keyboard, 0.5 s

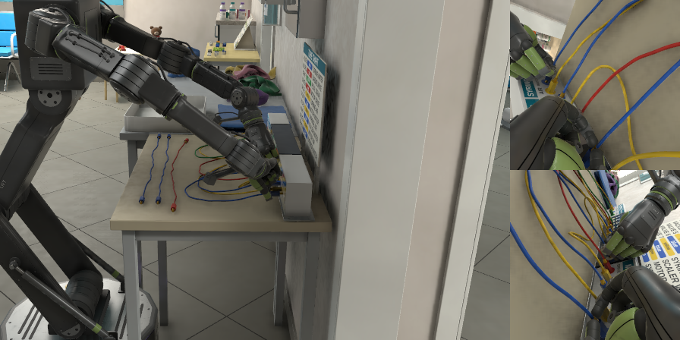R 60 564 1355, 48 85 21, -6 -20 98, 0, tips 19 36 106, 19 54 108, 7 44 67, -10 41 60, -21 40 54. L 54 564 1534, 44 88 19, -1 -21 98, 0, tips 19 -37 106, 19 -55 107, 7 -44 68, -10 -41 60, -22 -40 54. Base. Camera 597, 1 34 94, 100 -3 0

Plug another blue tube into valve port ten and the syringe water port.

R> d3 s1 l1 thumb 0 4 -1 index 1 -4 -1 middle 0 1 -2 ring 0 1 -2 little -1 1 -2 L> d3 w1 l1 thumb -1 -3 -2 index 0 3 -1 middle 0 -1 -3 ring 0 -1 -3 little 0 -1 -2
